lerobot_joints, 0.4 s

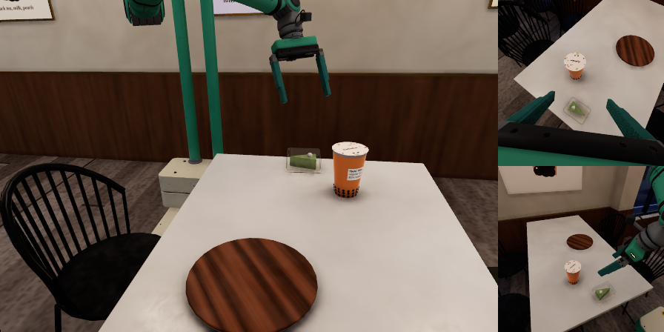R joints -27 103 -102 117 -112 85 119, 263 564 992, 42 27 -86, 49 -87 -4, 128. Camera 1274 594 1249, -88 -18 -43, -19 98 -3
{"j1.pos": -27.5, "j2.pos": 103.2, "j3.pos": -101.7, "j4.pos": 117.5, "j5.pos": -111.8, "j6.pos": 85.5, "j7.pos": 119.3, "grip.pos": 100}

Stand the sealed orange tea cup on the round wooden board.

{"j1.pos": -29.3, "j2.pos": 99.7, "j3.pos": -113.9, "j4.pos": 115.9, "j5.pos": -136.3, "j6.pos": 81.4, "j7.pos": 119.5, "grip.pos": 100}
